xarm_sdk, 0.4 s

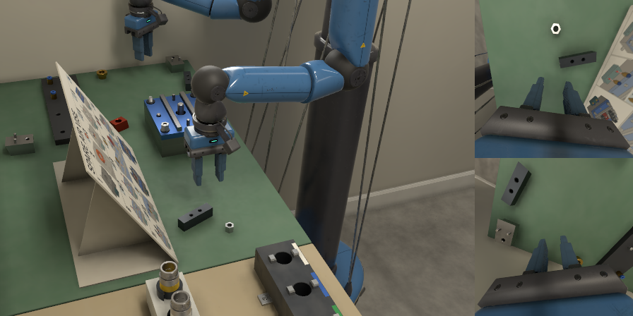R 294 -400 952, 0 0 -100, 87 50 0, 27. L 373 199 939, 0 -1 -100, 99 -12 0, 39. Base. Camera 829 1117 1711, -41 -71 -58, -88 47 4
right.set_servo_cartesian([293.5, -400.0, 952.1, 180.0, -0.1, 120.1])
right.set_gripper_position(247)
left.set_servo_cartesian([372.9, 198.7, 938.5, 179.9, 0.6, 83.0])
left.set_gripper_position(357)
base.move(0.0, 0.0, 0.0)

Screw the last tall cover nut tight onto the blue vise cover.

right.set_servo_cartesian([293.5, -400.1, 952.0, 180.0, -0.1, 120.1])
left.set_servo_cartesian([371.2, 273.9, 924.1, 180.0, -0.2, 111.8])
base.move(0.1, 0.0, 0.0)
